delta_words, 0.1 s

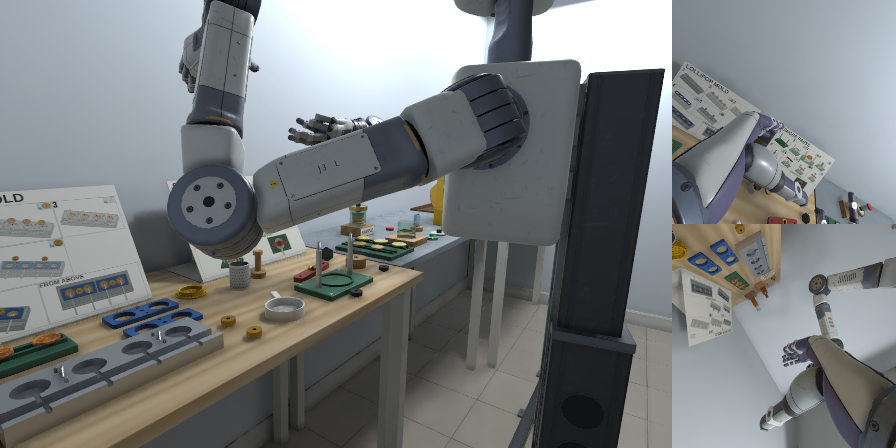R -97 -43 1019, -96 -28 -4, -5 32 -94, 96, tips 15 -12 123, 23 106 124, 6 106 125, -10 40 66, -21 39 60. L -219 -141 816, 17 34 92, 98 -9 -15, 96, tips 15 12 123, 21 -106 124, 4 -106 125, -13 -107 122, -28 -104 102. Base. Camera 368, 0 19 98, 100 -1 0

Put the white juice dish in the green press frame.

R right 2 down 53 near 80 tipaway 32 ccw 17 tipleft 12t500500500m500500500r500500500l500500500 L right 0 B500500500
